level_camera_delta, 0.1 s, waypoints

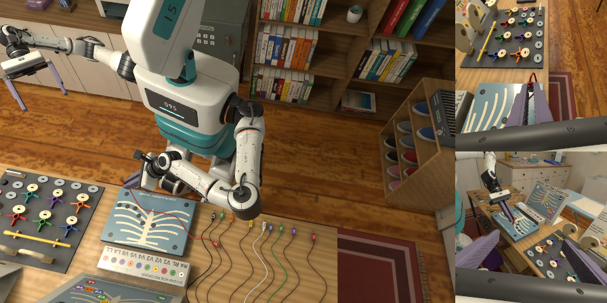R -630 793 711, 50 44 -74, -83 0 -56, 128. L -353 1007 487, -71 70 1, 1 0 100, 11. Base. Camera 1145, 2 84 53, 100 -2 0

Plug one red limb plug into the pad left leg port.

R500500500500500500500 L484527507499498500490 B500500500
